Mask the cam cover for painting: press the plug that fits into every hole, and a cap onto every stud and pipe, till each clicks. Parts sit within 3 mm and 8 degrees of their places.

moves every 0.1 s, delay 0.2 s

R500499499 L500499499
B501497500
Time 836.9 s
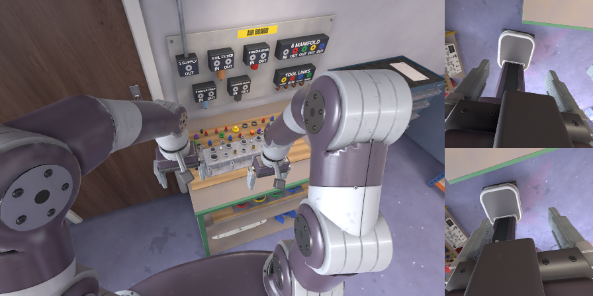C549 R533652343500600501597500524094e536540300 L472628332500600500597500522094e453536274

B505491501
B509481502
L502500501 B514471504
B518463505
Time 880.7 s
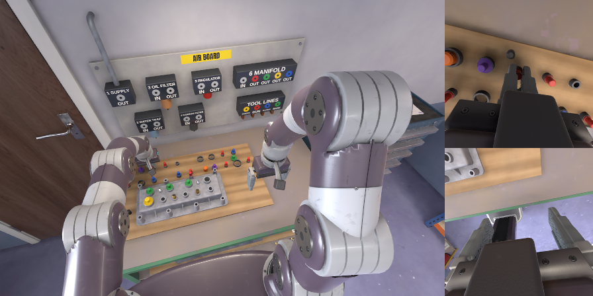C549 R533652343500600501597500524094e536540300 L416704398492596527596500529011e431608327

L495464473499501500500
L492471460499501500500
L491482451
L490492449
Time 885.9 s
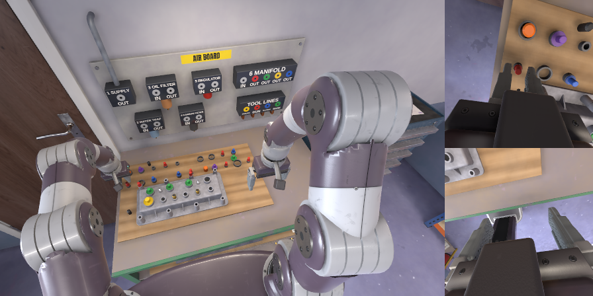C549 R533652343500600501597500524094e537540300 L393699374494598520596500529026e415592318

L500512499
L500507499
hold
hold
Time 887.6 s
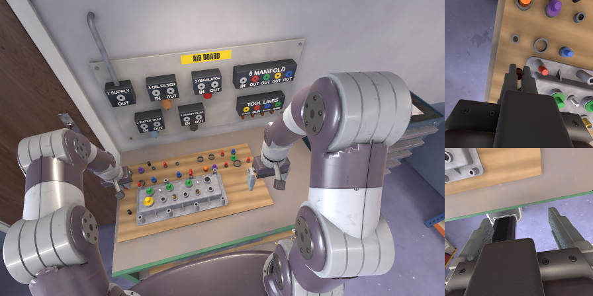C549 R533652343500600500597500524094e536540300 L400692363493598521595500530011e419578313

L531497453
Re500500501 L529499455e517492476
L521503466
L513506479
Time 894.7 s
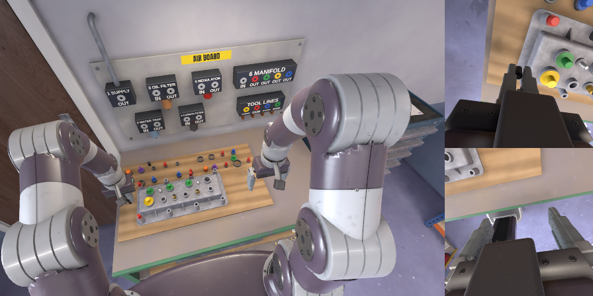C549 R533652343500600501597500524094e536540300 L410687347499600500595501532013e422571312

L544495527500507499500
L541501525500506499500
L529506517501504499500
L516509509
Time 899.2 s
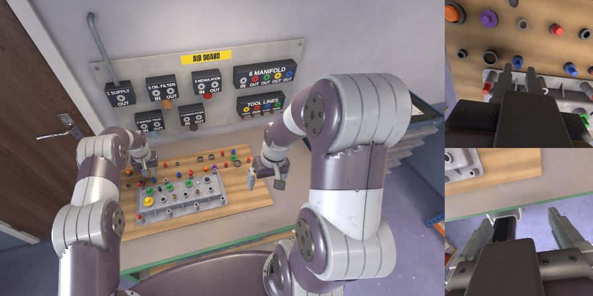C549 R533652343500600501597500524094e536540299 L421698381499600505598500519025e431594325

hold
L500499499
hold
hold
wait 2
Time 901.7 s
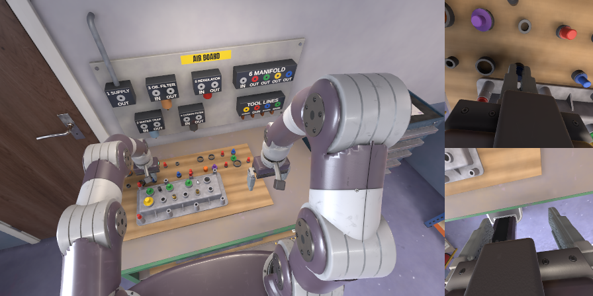C549 R533653343500600501597500524094e536540299 L421705381499600507598500519011e430601327

L509455485500499500500
L515458474
L521467465
L526479458498501500500
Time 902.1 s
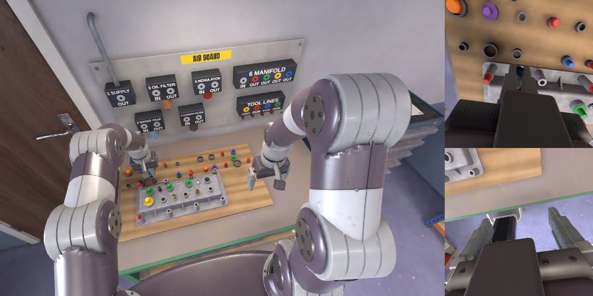C549 R533653343500600501597500524094e536540299 L423690377499600508598500520011e432587323

L528488454498502500500
L527498455499503500500
L524505459
L517511472
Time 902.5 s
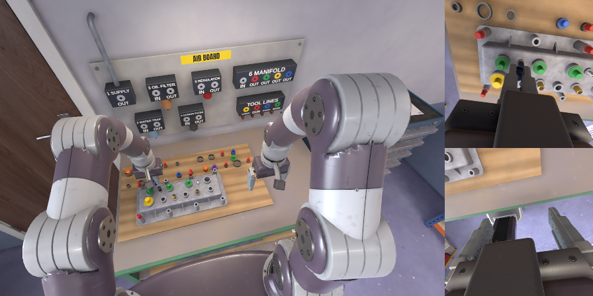C549 R533653343500600501597500524094e536540300 L432683363498600508598500519011e438570315

L508513485499501499500
L503509494
L500503498
hold
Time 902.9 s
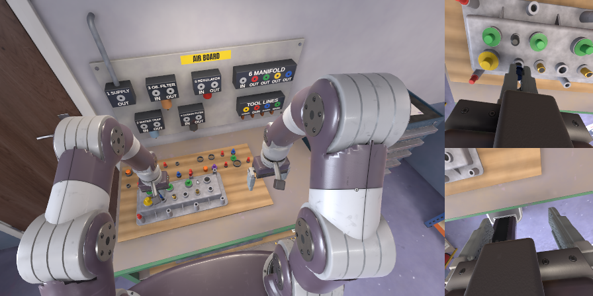C549 R533652343500600501597500524094e536540300 L439687351499600507599500516011e441568313

hold
L500502499
L500505499
L500508499
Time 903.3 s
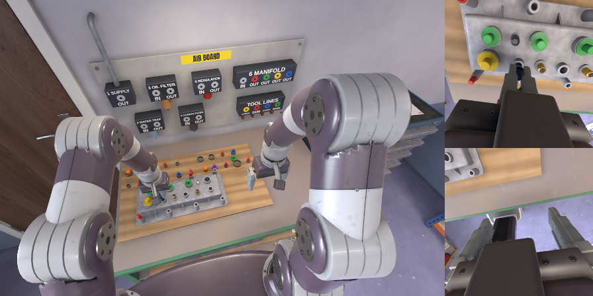C549 R533652343500600501597500524094e536540300 L439688351499600507599500516011e441569313

L500508499
L500510499
L500511499
L500514499
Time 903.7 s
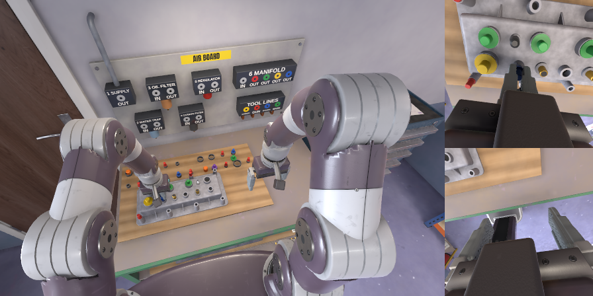C549 R533653343500600501597500524094e536540300 L439691351499600507599500516011e441571315

L500517499
L500516499
hold
hold
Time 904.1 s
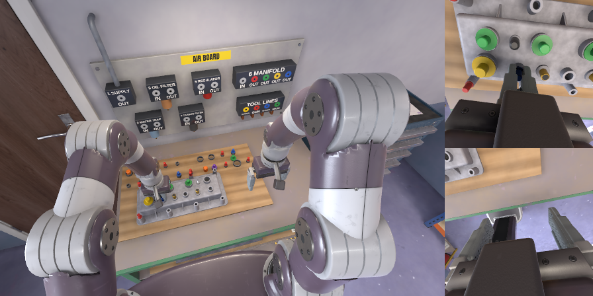C549 R533653344500600501597500524094e536541301 L439694352499600507599500516011e441574317

L500505499
L500499499
L500498499
hold
hold
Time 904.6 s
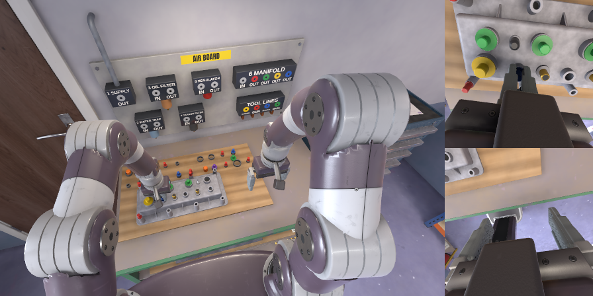C549 R533653343500600501597500524094e536540300 L439694351499600507599500516011e441573316

hold
hold
L500498499500500500515
hold
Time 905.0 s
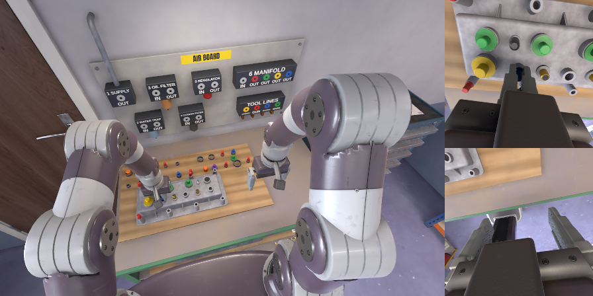C549 R533652343500600501597500524094e536540300 L439694351499600507599500516011e441573316

hold
hold
L500498499500500500509
L499489499
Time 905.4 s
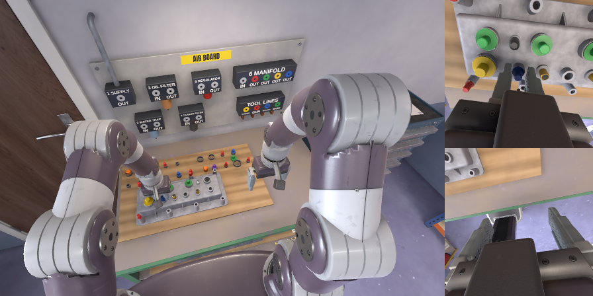C549 R533652343500600501597500524094e536540300 L439693351499600507599500516026e441573316

L496480502501500500500
L482480513503498500500
L468486525504495501500
L460493532504494501500
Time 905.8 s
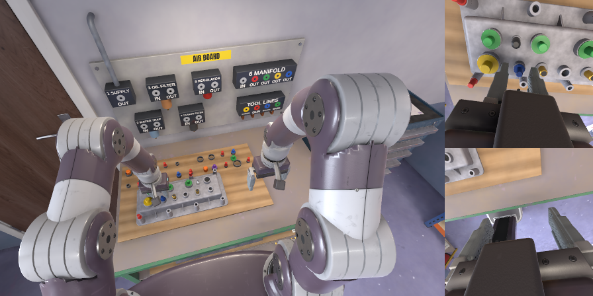C549 R533653343500600501597500524094e536540300 L438688352499600508599500516035e441570314

L457499534504495501500
L457501535505496501500
L457502534505496501500
L458504533505497502500
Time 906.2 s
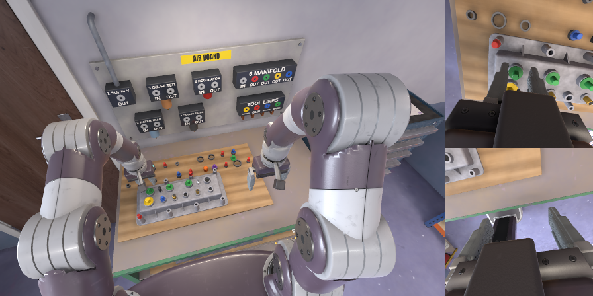C549 R533653343500600501597500524094e536540300 L421686365498599513597499524035e433572315

L458506533505498502500
L458509533505498502500
L459513533505498502500
L464520530505499502500
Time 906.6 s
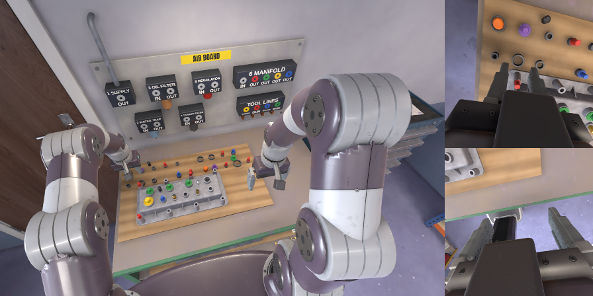C549 R533652343500600501597500524094e536540300 L406688378496598518596499527035e423582319

L470525525505500502500
L481524515504501502500
L492519506503501502500
L499511501
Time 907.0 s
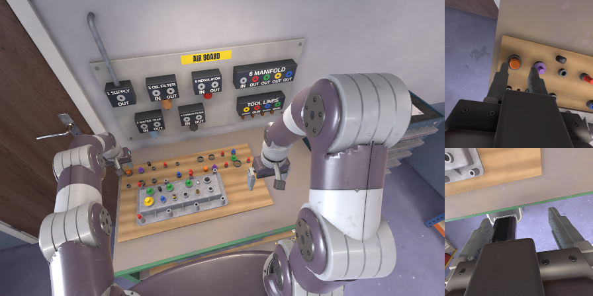C549 R533652343500600501597500524094e537540299 L390697391493597524596499528035e416601322

hold
hold
hold
L501504499
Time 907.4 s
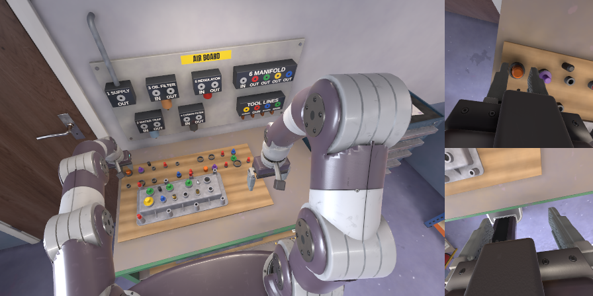C549 R533652343500600501597500524094e536540299 L389701392492596526596500528035e415607323

L501509499
L501511499
L500510499
hold
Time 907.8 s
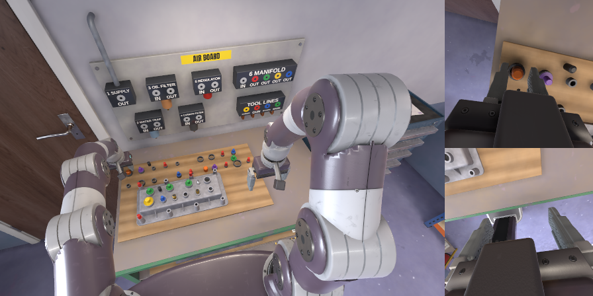C549 R533652343500600501597500524094e537540299 L389704392492596526596500528035e415609323

hold
hold
L501499499501500500466
hold
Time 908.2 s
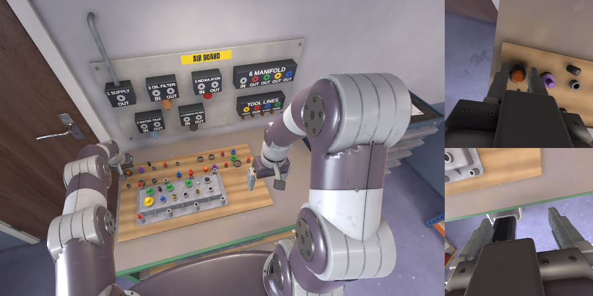C549 R533652343500600501597500524094e537540299 L389706392492596526596500528035e415611323

L500499499500500500500
hold
L500497499
L501488499
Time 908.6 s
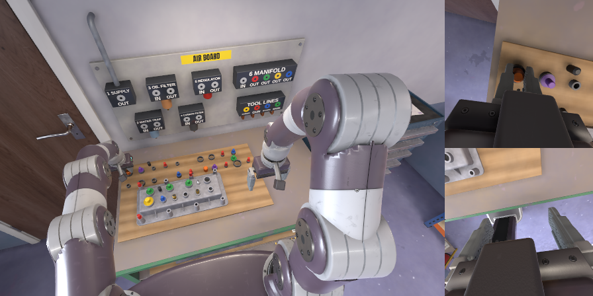C549 R533652343500600501597500524094e537540299 L389706392492596527596500528020e415611323

L502478498
L509467493
L518461487500501500500
L530464481499503500500
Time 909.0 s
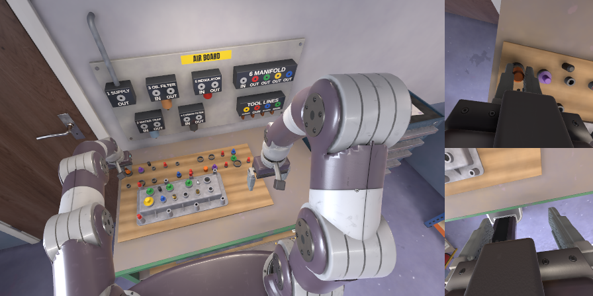C549 R533652343500600501597500524094e537540299 L389702392492596527596500528020e415607323

L539474475499504499500
L544483472499505499500
L545488471499505500500
Re500500500 L546491471499506500500e523470493
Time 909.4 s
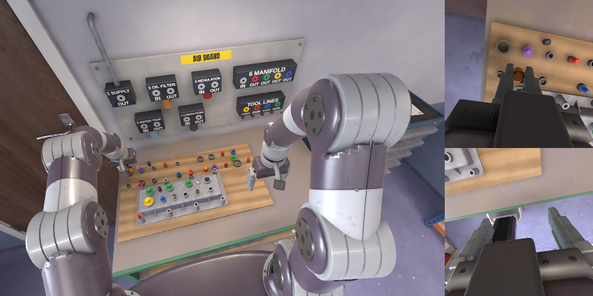C549 R533652343500600501597500524094e536540300 L402687384493596528597500524020e421586320

L547493471499507499500
L547495471499507499500
L547497470499508499500
L547498471499509500500
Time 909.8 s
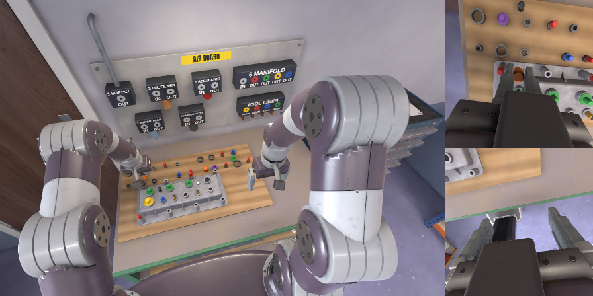C549 R533653343500600501597500524094e536541300 L421684372496596528599500515020e430574316

L546499472500509500500
L545499472500509499500
L541500474499508499500
L529503482499506500500
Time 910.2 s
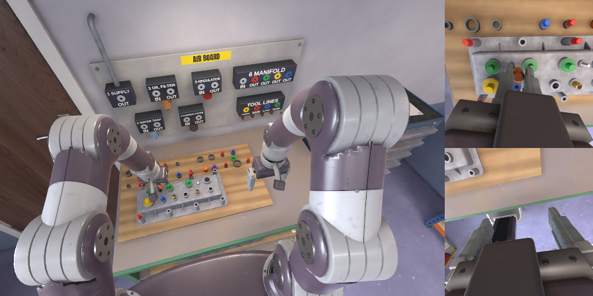C549 R533653343500600501597500524094e536541300 L440684361499596528600500503020e441567312

L518505490500504500500
L509504496
hold
hold
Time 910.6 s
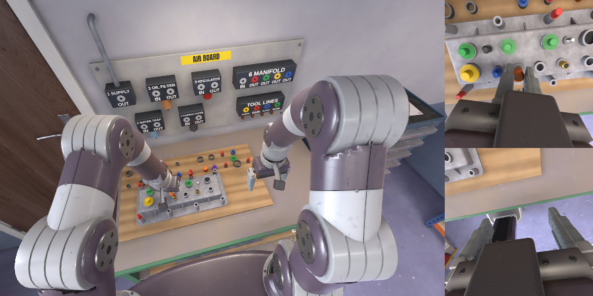C549 R533653343500600501597500524094e536541300 L450685355501596528600500496020e447565311

hold
L500503498
L501506498
Re500500499 L501508499e500509499
L500508500e500510499
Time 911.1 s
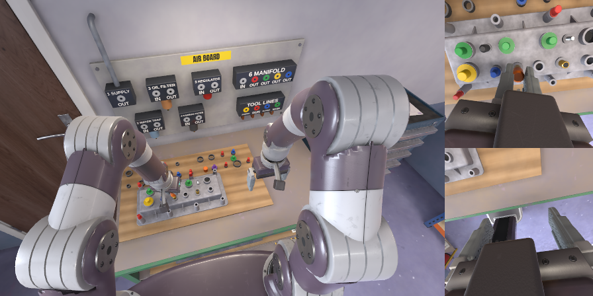C549 R533653343500600501597500524094e536541300 L451686354501596528600500495020e448566311

Re500499502 L500511499e499513498
Re500498504 L500515498e500516499
Re500499504 L500517499e500518499
Re500500502 L500515499e500517500
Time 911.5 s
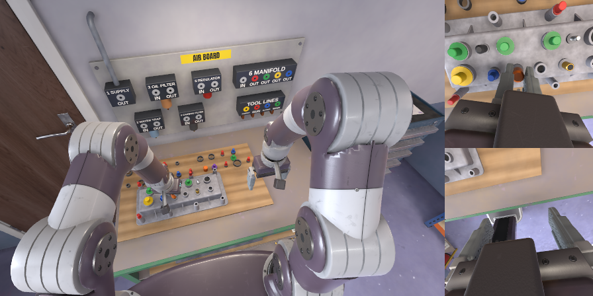C549 R533652343500600501597500524094e536540300 L451690355501596528600500495020e448569311

L500513498
hold
hold
hold
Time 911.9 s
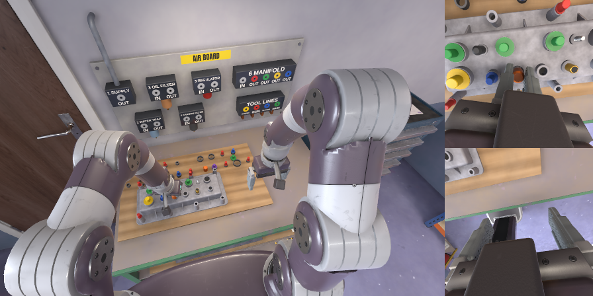C549 R533652344500600501597500524094e536539302 L450692356501596530600500496021e448574311

L500504498
L500499498
L500498498
hold
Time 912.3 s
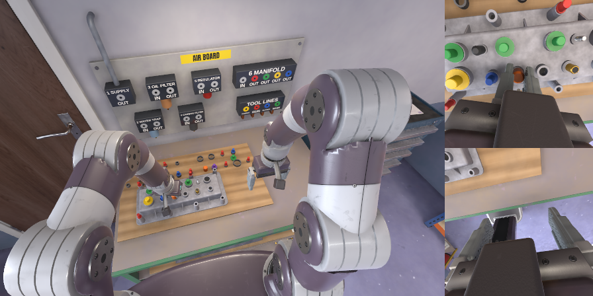C549 R533652344500600501597500524094e536539301 L450692355501596529600500496020e448574310

hold
hold
hold
L501497498499500500514
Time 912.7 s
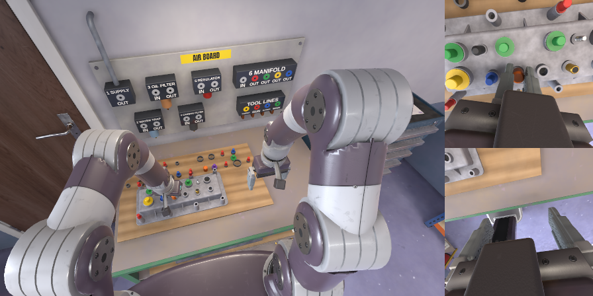C549 R533652343500600501597500524094e536539300 L451692354501596528600500496020e448573309

hold
L500498499
hold
L500498500500500500491
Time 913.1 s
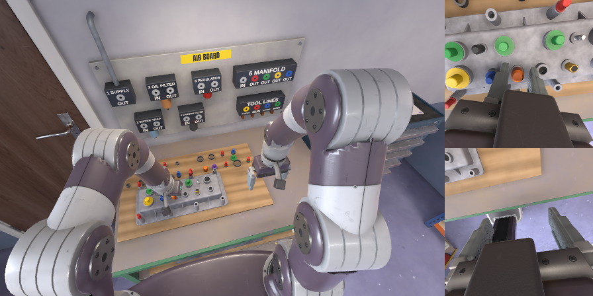C549 R533652343500600501597500524094e536539300 L451692354501596527600500495034e448573310

L500490501
L498483505
L491484520500497500500
L483490536500495500500
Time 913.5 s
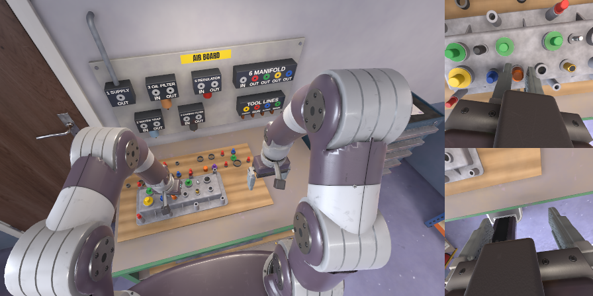C549 R533652343500600501597500524094e536539300 L451689355501596527600500495025e448571309

L479496546500495500500
L479499548500495500500
L479501547501496500500
L479502546501496500500
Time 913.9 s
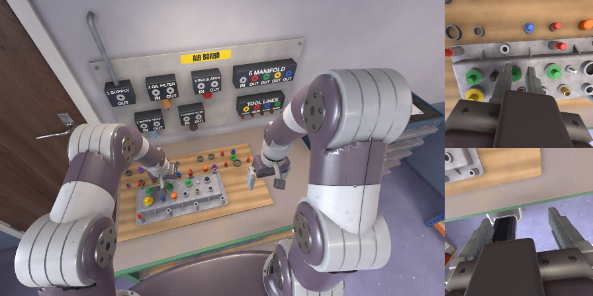C549 R533652343500600501597500524094e536539301 L445686368500596527600500501025e445573313

L479505547501496501500
L480510546501496501500
L482517541
L485523534501498500500
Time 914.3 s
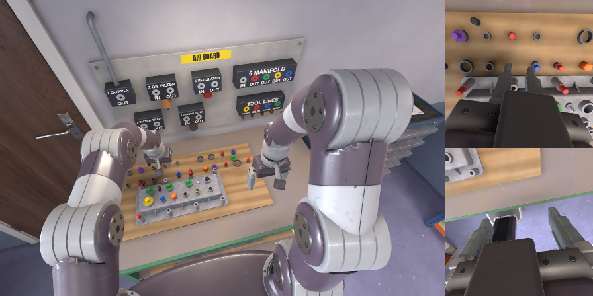C549 R533652343500600501597500524094e536539300 L435688390498596527600500507025e440584321

L491522520
L496518507
L500509501
L501503499
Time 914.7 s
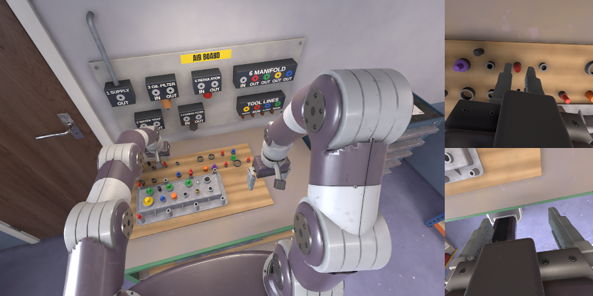C549 R533652343500600501597500524094e536539300 L430697401497596526599500510025e438603327

hold
hold
L500506498
L500512497
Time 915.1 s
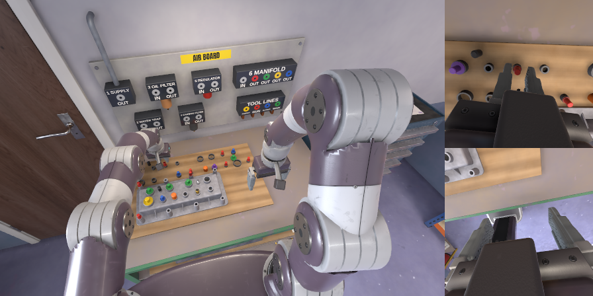C549 R533652343500600501597500524094e536539300 L430698402497596527600500510025e437605328

L500515498
L500512499
L500507499
L500501499
